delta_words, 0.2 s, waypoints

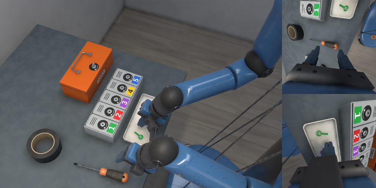R 32 953 494, -39 92 8, -86 -39 33, 1. L -13 859 301, -39 90 17, 85 43 -32, 60. Camera 992, 3 84 55, 100 -3 0

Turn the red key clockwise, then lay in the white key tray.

R left 1 down 4 tipaway 0 close 1 L right 0
